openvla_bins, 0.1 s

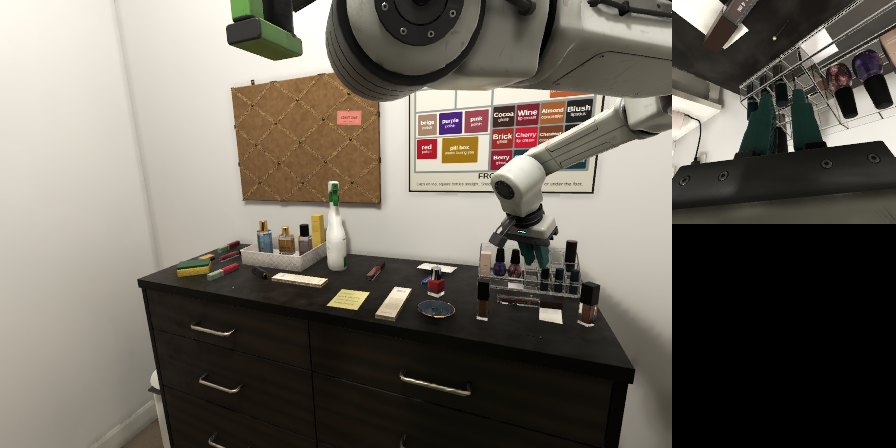R 466 83 787, 46 76 46, -56 -15 81, 20. Base. Camera 361, -5 -98 -22

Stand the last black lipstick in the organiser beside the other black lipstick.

110 122 129 128 129 129 116 128 128 128
